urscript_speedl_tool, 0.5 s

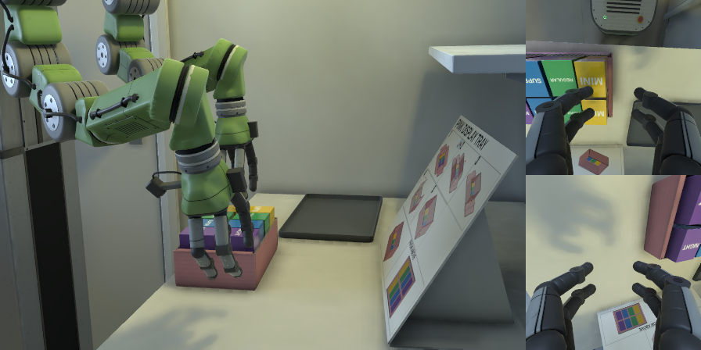R -55 298 838, 21 95 23, 21 -27 94, 56, tips 19 -36 146, 18 36 147, -18 37 147, -18 -36 146. L -54 284 1185, 7 100 -2, 22 1 98, 57, tips 18 37 146, 18 -37 147, -18 -37 146, -18 37 147. Base. Camera 405, -1 21 98, 100 2 0

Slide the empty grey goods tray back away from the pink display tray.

speedl(in_tool([0.000, 0.000, 0.000, 0.00, 0.00, 0.00]), a=5) # right
rq_move(142) # right
set_thumb([0.000, 0.000, 0.000]) # right
set_index([0.000, 0.000, 0.000]) # right
set_middle([0.000, 0.000, 0.000]) # right
set_ring([0.000, 0.000, 0.000]) # right
speedl(in_tool([-0.068, 0.246, 0.077, 0.00, -0.23, 0.04]), a=5) # left
rq_move(138) # left
set_thumb([0.000, 0.000, 0.000]) # left
set_index([0.000, 0.000, 0.000]) # left
set_middle([0.000, 0.000, 0.000]) # left
set_ring([0.000, 0.000, 0.000]) # left
set_base([0.000, 0.000, 0.000])
